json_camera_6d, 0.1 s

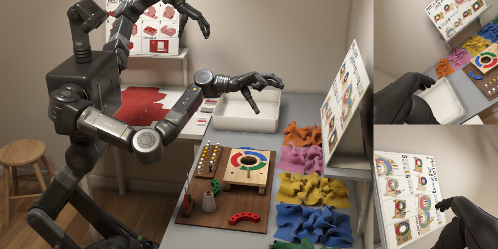R 272 -88 1509, 70 64 -31, 69 -72 6, 96, tips 15 -12 123, 24 105 124, 6 106 125, -10 40 66, -21 39 59. L 27 -381 1946, 4 89 46, -97 -7 23, 96, tips 15 12 123, 21 -106 124, 4 -106 125, -13 -107 122, -28 -104 102. Base. Camera 1039, -5 -89 -46
{"right": {"position": [0.272, -0.088, 1.509], "rotation": [0.187, 0.258, 0.948, 0.688, -0.723, 0.061], "gripper": 0.096, "thumb": [0.015, -0.012, 0.123], "index": [0.024, 0.105, 0.124], "middle": [0.006, 0.106, 0.125], "ring": [-0.010, 0.040, 0.066], "little": [-0.021, 0.039, 0.059]}, "left": {"position": [0.027, -0.381, 1.946], "rotation": [-0.232, 0.454, -0.860, -0.972, -0.068, 0.227], "gripper": 0.096, "thumb": [0.015, 0.012, 0.123], "index": [0.021, -0.106, 0.124], "middle": [0.004, -0.106, 0.125], "ring": [-0.013, -0.107, 0.122], "little": [-0.028, -0.104, 0.102]}, "base": [0.000, 0.000, 0.000]}

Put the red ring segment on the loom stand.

{"right": {"position": [0.262, -0.014, 1.489], "rotation": [0.327, -0.061, 0.943, 0.804, -0.507, -0.311], "gripper": 0.096, "thumb": [0.015, -0.012, 0.123], "index": [0.024, 0.106, 0.124], "middle": [0.006, 0.106, 0.125], "ring": [-0.010, 0.040, 0.066], "little": [-0.021, 0.039, 0.060]}, "left": {"position": [0.027, -0.382, 1.946], "rotation": [-0.232, 0.454, -0.860, -0.972, -0.068, 0.227], "gripper": 0.096, "thumb": [0.015, 0.012, 0.123], "index": [0.021, -0.106, 0.124], "middle": [0.004, -0.106, 0.125], "ring": [-0.013, -0.107, 0.122], "little": [-0.028, -0.104, 0.102]}, "base": [0.000, 0.000, 0.000]}
